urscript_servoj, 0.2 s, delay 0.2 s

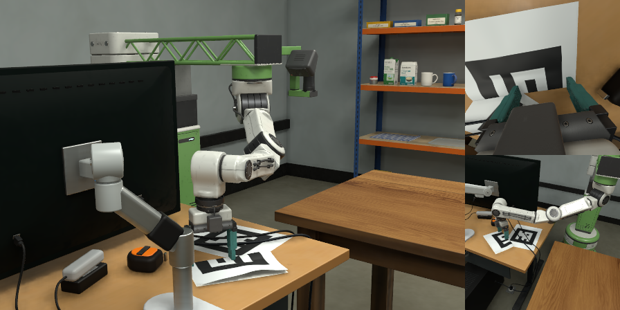R joints 42 72 48 38 -46 -99 -39, 657 -584 753, 0 0 -100, -51 -86 0, 94. Torso joints 240. Camera 1476 -1463 1250, -63 75 -20, 76 64 -2
servoj([0.7356, 1.2629, 0.8401, 0.6643, -0.8022, -1.7280, -0.6791])
rq_move(0)
set_torso([0.240])

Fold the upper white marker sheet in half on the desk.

servoj([0.7296, 1.3135, 0.8201, 0.6881, -0.8141, -1.7993, -0.6867])
